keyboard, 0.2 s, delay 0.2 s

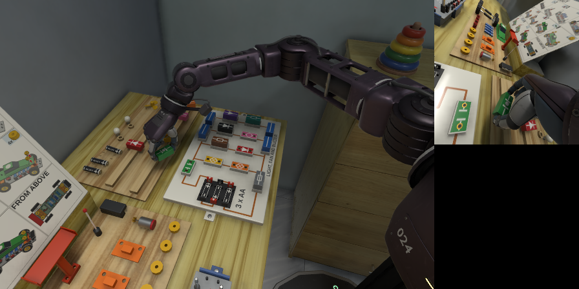R -129 498 480, 0 100 1, -74 0 -67, 27, tips 13 12 104, 13 65 105, 5 38 53, -8 35 47, -18 35 43. Base. Camera 568, 1 70 72, 100 -2 0

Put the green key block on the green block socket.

> d21 f5 s3 q11 x15
